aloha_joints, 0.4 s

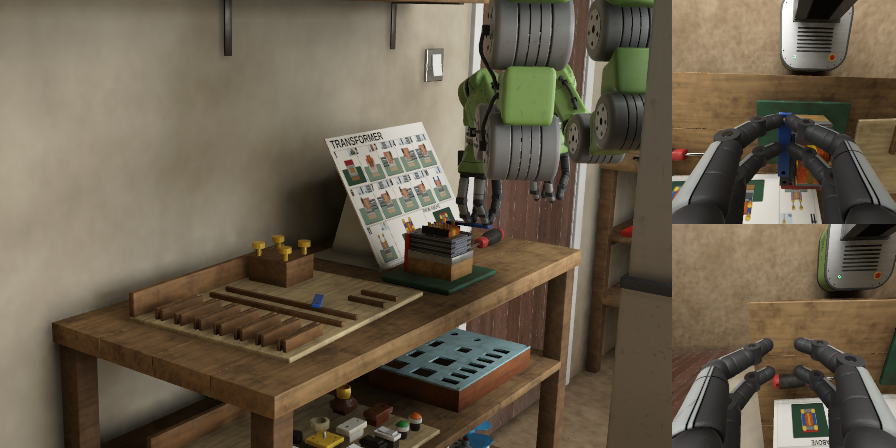R joints 51 -23 83 52 60 -148 -80, 332 -504 135, 0 0 -100, 0 100 0, 22, tips 18 -19 147, 18 19 147, -18 19 147, -18 -19 146. L joints -55 1 76 27 51 -134 15, 346 -199 128, -4 0 -100, 1 100 0, 1, tips 19 8 145, 18 -9 145, -18 -9 145, -18 11 146. Torso joints 773. Base. Camera -513 1476 536, 57 -79 -22, -81 -59 2
[-0.967, 0.025, 1.326, 0.471, 0.894, -2.336, 0.264, 0.01, 0.019, 0.008, 0.145, 0.018, -0.009, 0.145, -0.018, -0.009, 0.145, -0.018, 0.011, 0.146, 0.882, -0.396, 1.451, 0.914, 1.049, -2.584, -1.400, 0.18, 0.018, -0.019, 0.147, 0.018, 0.019, 0.147, -0.018, 0.019, 0.147, -0.018, -0.019, 0.146, 0.773, 0.000, 0.000, 0.000]

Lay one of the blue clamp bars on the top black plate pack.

[-0.967, 0.011, 1.329, 0.483, 0.886, -2.331, 0.257, 0.00, 0.019, -0.009, 0.135, 0.018, 0.019, 0.129, -0.018, 0.018, 0.130, -0.018, -0.018, 0.129, 0.882, -0.395, 1.451, 0.914, 1.049, -2.584, -1.400, 0.18, 0.018, -0.020, 0.146, 0.018, 0.020, 0.147, -0.018, 0.019, 0.147, -0.018, -0.019, 0.147, 0.773, 0.000, 0.000, 0.000]
